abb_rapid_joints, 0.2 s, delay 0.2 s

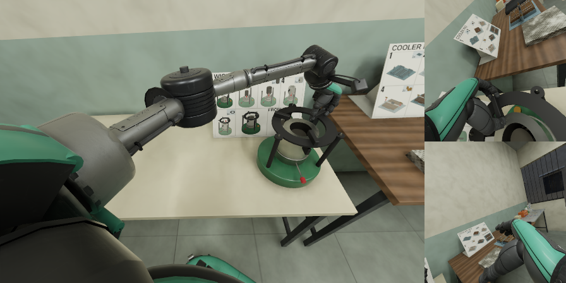R joints -14 27 83 132 91 -72 31, 301 -483 469, 76 49 -43, 65 -63 43, 96, tips 15 -12 123, 21 106 124, 4 106 125, -13 107 122, -28 104 102. L joints 86 6 -78 48 69 -55 11, 676 -36 230, 0 0 -100, -85 52 -1, 43, tips 15 -16 124, 25 -73 125, 6 -75 125, -10 -43 56, -22 -42 51. Torso joints 283. Base. Head 30 43. Camera 108 41 597, 57 37 -73, 50 -87 -4
T_ROB_R: MoveAbsJ [-13.8,26.6,82.7,132.5,90.9,-71.8,30.6], vmax, fine, tool0;
T_ROB_R: g_MoveTo 96.0;
T_ROB_R: Set_thumb [15.0,-12.0,123.1];
T_ROB_R: Set_index [21.1,105.6,124.2];
T_ROB_R: Set_middle [4.0,106.3,125.3];
T_ROB_R: Set_ring [-12.5,106.7,121.6];
T_ROB_R: Set_little [-28.1,104.4,102.2];
T_ROB_L: MoveAbsJ [85.7,6.2,-78.3,47.8,69.5,-54.8,11.1], vmax, fine, tool0;
T_ROB_L: g_MoveTo 43.1;
T_ROB_L: Set_thumb [14.7,-15.7,124.4];
T_ROB_L: Set_index [24.6,-72.8,125.2];
T_ROB_L: Set_middle [5.8,-74.8,125.4];
T_ROB_L: Set_ring [-10.4,-42.5,56.1];
T_ROB_L: Set_little [-22.0,-41.9,51.0];
Set_torso [282.6];
Set_base [0.0,0.0,0.0];
Set_head [30.1,43.0];

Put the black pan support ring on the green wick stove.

T_ROB_R: MoveAbsJ [-13.8,26.6,82.6,132.4,90.8,-71.7,30.7], vmax, fine, tool0;
T_ROB_L: MoveAbsJ [85.7,5.7,-78.5,47.1,69.4,-55.3,11.3], vmax, fine, tool0;
T_ROB_L: g_MoveTo 51.8;
T_ROB_L: Set_thumb [14.9,-10.2,124.4];
T_ROB_L: Set_index [24.6,-79.3,125.4];
T_ROB_L: Set_middle [5.8,-80.6,125.5];
T_ROB_L: Set_ring [-10.5,-42.1,57.0];
T_ROB_L: Set_little [-21.4,-41.5,51.0];
